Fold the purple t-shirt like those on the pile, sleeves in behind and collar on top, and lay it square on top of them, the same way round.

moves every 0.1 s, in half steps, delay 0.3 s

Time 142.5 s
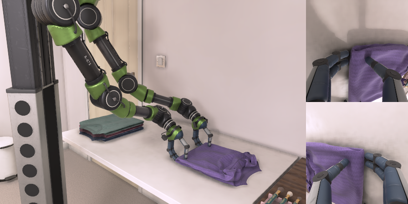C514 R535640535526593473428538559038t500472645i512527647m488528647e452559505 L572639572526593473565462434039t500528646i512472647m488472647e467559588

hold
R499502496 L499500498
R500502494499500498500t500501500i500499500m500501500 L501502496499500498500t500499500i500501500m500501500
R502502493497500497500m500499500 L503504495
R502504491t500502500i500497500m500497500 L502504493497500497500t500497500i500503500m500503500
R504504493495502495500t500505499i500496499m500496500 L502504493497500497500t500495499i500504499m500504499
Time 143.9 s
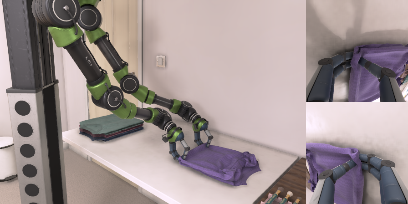C514 R537641533530590469430543558004t500491639i512511643m488513643e454559506 L574641570530590469563457436005t500510640i512488643m488488643e469559588

Rt500517492m500485494 L503502495t500483492i500514495
R500502494i500485494 Lt500482491m500515494
hold
Ri500484494m500484494
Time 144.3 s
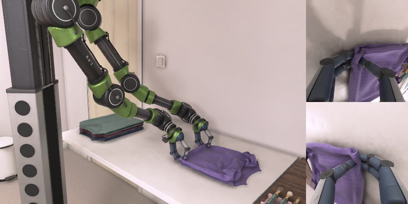C514 R538641533532589467432546557003t500491641i512511644m488512644e455558508 L574641569533589467562454436004t500510641i512489643m488489643e470558589

Rt500517491i500484493
L499500496i500515494
Rt500518491i500484493m500484493
R499502496
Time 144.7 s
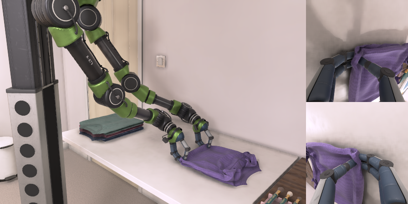C514 R539641533533588466432547557003t500491641i512511644m488512644e455557508 L575641569533589467562453437004t500510641i512489644m488489644e471558589

hold
Ri500483493 Lm500515494
Rm500483493
hold
Rt500519490
hold
Ri500483492
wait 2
R498500494 L499496496
R498490494e504484501 L499486496e506482500
R499474496e505466503 L499470496e507466502
R499454496e502452501 L499452498t500481491e504450501
R499438498e497450497 L498436499m500515494e498448501
